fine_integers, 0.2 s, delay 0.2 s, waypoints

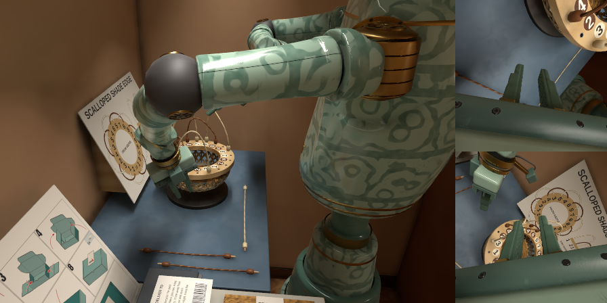R 401 23 336, 70 35 -62, 70 -18 69, 24. L 432 119 132, -12 -38 -92, -72 -61 34, 24. Base. Camera 102 841 651, 25 -85 -46, -96 -29 3
40109,2305,33619,18733,18238,12077,2424,43182,11941,13224,25030,-11005,656,2364,0,0,0

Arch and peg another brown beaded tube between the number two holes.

43413,6154,33641,15271,18248,11758,2424,40992,13844,11781,26654,-8262,-2080,2364,10,34,-14
